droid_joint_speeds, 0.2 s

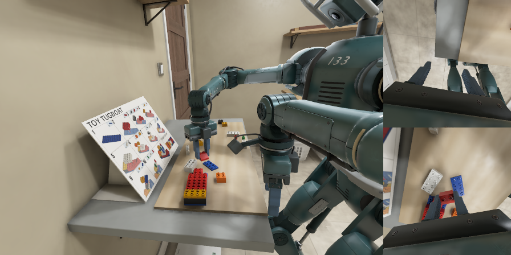R joints 88 25 -97 93 -92 82 126, 469 -74 73, 0 0 -100, -85 -53 0, 31. L joints 86 58 -93 138 -97 88 -112, 302 193 92, 0 1 -100, -21 -98 -1, 76. Torso joints 376. Base. Camera 437 571 401, 9 -94 -32, -99 -7 -7

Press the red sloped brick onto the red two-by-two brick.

[0.02, -0.41, -0.06, -0.37, 0.03, -0.06, 1.40, 0.82, 0.00, -0.01, 0.00, 0.00, 0.00, 0.00, 0.01, 0.31, 0.000, 0.000, 0.000, 0.00]
